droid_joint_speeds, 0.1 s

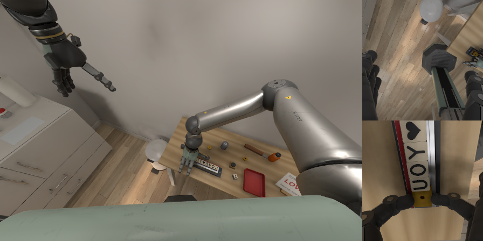R joints 84 18 -119 111 -62 -17 26, 384 -64 32, 2 1 -100, -90 44 -1, 21, tips 0 -21 129, 23 87 141, 0 19 130, -23 90 139. L joints -26 142 42 104 -79 44 -131, 489 301 464, 0 0 -100, 0 -100 0, 126, tips 0 76 145, 23 -74 147, 0 -74 147, -23 -74 147. Torso joints 828. Base. Camera 130 -2 727, 61 -3 -79, -4 -100 0

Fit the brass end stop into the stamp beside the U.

[0.01, 0.00, 0.01, 0.00, -0.01, 0.01, 0.01, 0.94, 0.000, 0.000, 0.000, 0.000, 0.000, 0.000, 0.000, 0.000, 0.000, 0.000, 0.000, 0.000, 0.00, 0.00, 0.00, 0.00, 0.00, 0.00, 0.00, 0.00, 0.000, 0.000, 0.000, 0.000, 0.000, 0.000, 0.000, 0.000, 0.000, 0.000, 0.000, 0.000, 0.000, 0.000, 0.000, 0.00]
